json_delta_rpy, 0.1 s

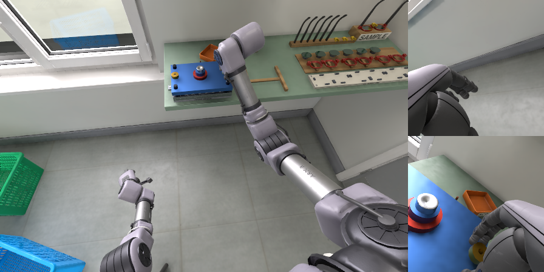R 606 -459 899, 3 2 -100, 87 -49 1, 39, tips 15 22 125, 23 72 125, 5 81 126, -11 40 66, -27 37 59. L 618 78 479, 0 0 -100, -100 0 0, 96, tips 15 12 123, 26 -105 124, 5 -106 125, -16 -106 122, -40 -102 103. Base. Camera 213 -41 1384, 39 -31 -87, -62 -78 0

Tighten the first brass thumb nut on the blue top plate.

{"right": {"position": {"x": 2.5, "y": -4.3, "z": -1.7}, "rotation": {"roll": -0.6, "pitch": 0.4, "yaw": -0.6}, "grip": 0.11, "thumb": {"thumb_x": 1.1, "thumb_y": 9.9, "thumb_z": -3.7}, "index": {"index_x": 0.0, "index_y": -5.0, "index_z": -2.0}, "middle": {"middle_x": 0.0, "middle_y": -4.5, "middle_z": -1.6}, "ring": {"ring_x": 0.0, "ring_y": 0.0, "ring_z": -1.0}, "little": {"little_x": 0.0, "little_y": -1.0, "little_z": -1.0}}, "base": {"forward": -0.2, "left": 0.2, "turn_left": 0.0}}
